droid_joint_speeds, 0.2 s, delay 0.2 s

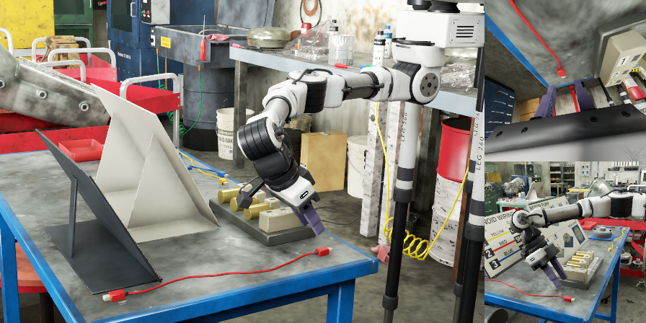R joints -6 90 -97 49 -59 109 54, 704 324 70, -57 -9 -82, 9 -100 4, 36. Torso joints 683. Base. Camera 1314 1379 527, -38 -88 -27, -92 39 3

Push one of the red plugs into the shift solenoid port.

[0.01, 0.00, 0.01, 0.03, 0.00, -0.02, -0.02, 0.67, 0.000, 0.000, 0.000, 0.00]
